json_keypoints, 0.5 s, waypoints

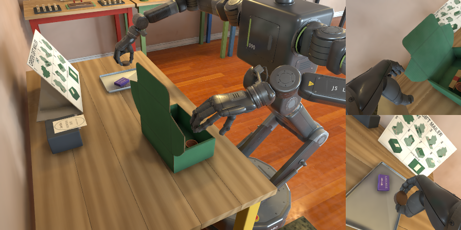R 449 -570 868, 0 0 -100, 100 -2 0, 37, tips 15 19 124, 24 70 125, 6 71 125, -10 42 57, -22 41 51. L 451 246 1011, 37 -14 -92, -86 31 -40, 73, tips 15 -3 124, 21 -91 126, 4 -91 125, -13 -91 122, -27 -92 108. Base. Camera 783 714 1463, -35 -73 -59, -90 43 -1
{"right": {"points": [449.1, -569.4, 988.5, 420.9, -569.2, 868.4, 477.8, -570.5, 868.5], "thumb": [15.1, 19.0, 124.4], "index": [23.6, 70.3, 125.2], "middle": [6.3, 71.4, 125.3], "ring": [-9.9, 41.6, 56.5], "little": [-21.8, 41.3, 51.3]}, "left": {"points": [406.7, 262.6, 1120.7, 411.2, 260.3, 992.1, 491.3, 231.1, 1029.0], "thumb": [15.2, -2.8, 124.3], "index": [21.1, -90.8, 125.6], "middle": [4.1, -90.7, 125.4], "ring": [-12.6, -91.2, 121.5], "little": [-27.3, -91.6, 108.3]}, "base": [0.0, 0.0, 0.000]}

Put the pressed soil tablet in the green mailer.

{"right": {"points": [444.1, -452.3, 1006.7, 423.7, -448.3, 886.7, 464.5, -456.7, 886.7], "thumb": [16.1, 34.5, 121.4], "index": [22.6, 63.7, 123.6], "middle": [6.3, 64.4, 123.3], "ring": [-10.2, 43.7, 55.4], "little": [-21.4, 41.4, 51.1]}, "left": {"points": [406.7, 262.9, 1120.5, 411.3, 260.5, 992.0, 491.2, 231.3, 1028.8], "thumb": [15.2, -3.2, 124.3], "index": [21.1, -91.0, 125.6], "middle": [4.1, -90.2, 125.3], "ring": [-12.6, -91.3, 121.4], "little": [-27.5, -92.3, 108.2]}, "base": [-0.1, 0.1, 0.000]}
